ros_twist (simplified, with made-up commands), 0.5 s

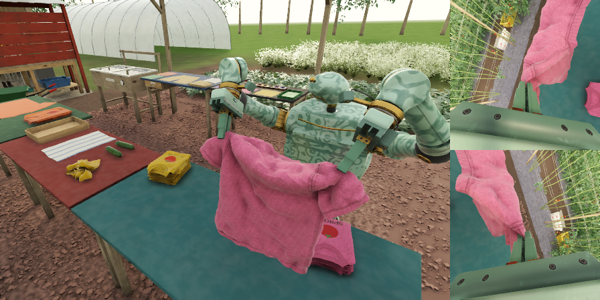R 682 -155 501, 63 26 -74, 77 -9 63, 3. L 673 166 506, 64 -27 -72, -76 -9 -64, 2. Base. Camera 1168 218 786, -70 -53 -48, -59 81 -2

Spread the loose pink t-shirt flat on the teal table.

right_twist: {linear: {x: 0.002, y: -0.016, z: 0.001}, angular: {x: 0.04, y: 0.08, z: 0.02}}
right_gripper: {position: 0.004}
left_twist: {linear: {x: 0.002, y: 0.018, z: -0.001}, angular: {x: -0.06, y: 0.09, z: -0.03}}
left_gripper: {position: 0.000}
cmd_vel: {linear: {x: 0.000, y: 0.000}, angular: {z: 0.000}}
